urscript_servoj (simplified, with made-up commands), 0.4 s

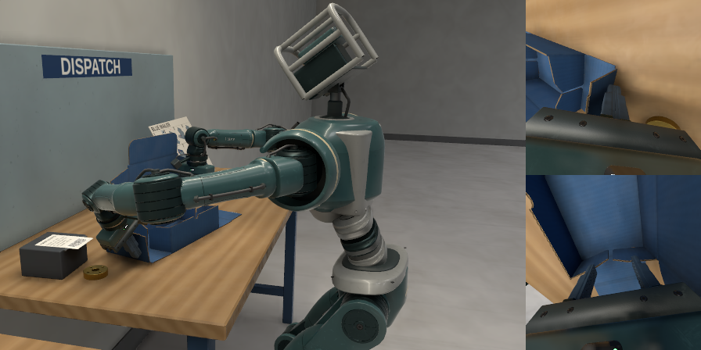R joints 83 27 -81 89 -97 95 -24, 496 -96 84, 2 1 -100, 100 -7 2, 63. L joints 86 61 -99 91 -61 65 -163, 470 251 37, -3 -52 -85, 6 85 -53, 0. Torso joints 318. Base. Camera -275 1167 515, 38 -90 -23, -92 -40 2
right: servoj([1.4487, 0.4681, -1.4095, 1.5573, -1.6950, 1.6572, -0.4225])
right: rq_move(109)
left: servoj([1.4972, 1.0685, -1.7243, 1.5938, -1.0718, 1.1426, -2.8496])
left: rq_move(255)
set_torso([0.318])
set_base([0.000, 0.000, 0.0000])

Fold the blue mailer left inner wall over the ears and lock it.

right: servoj([1.4317, 0.4690, -1.4241, 1.5586, -1.7061, 1.6438, -0.4215])
right: rq_move(106)
left: servoj([1.5060, 1.0293, -1.6841, 1.5264, -0.8822, 1.1489, -2.9264])
left: rq_move(175)
set_torso([0.314])
set_base([0.000, 0.000, 0.0001])
